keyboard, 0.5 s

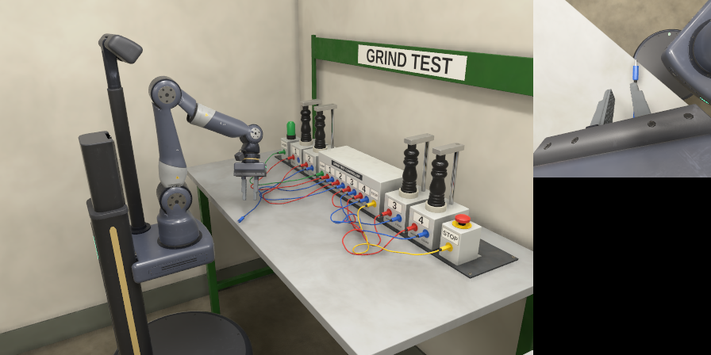R -92 652 1470, -6 90 -43, -99 0 14, 28. Base. Camera 1581, -2 37 93, 100 5 0

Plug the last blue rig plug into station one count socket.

> a28 f22 s19 e13
